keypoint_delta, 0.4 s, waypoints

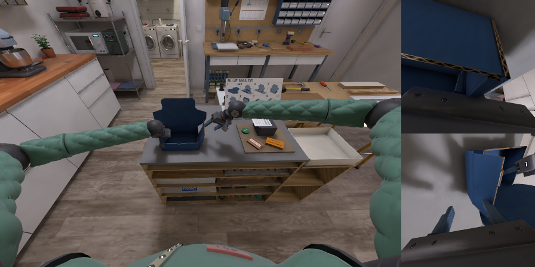R 64 554 612, -57 79 24, -82 -54 -18, 66. L -237 649 613, -1 86 51, -100 0 -2, 9. Base. Camera 1430, 0 71 71, 100 0 0

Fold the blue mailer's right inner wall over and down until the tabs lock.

R432493480547484558525504562 L502509497508495509490495509 B500500500
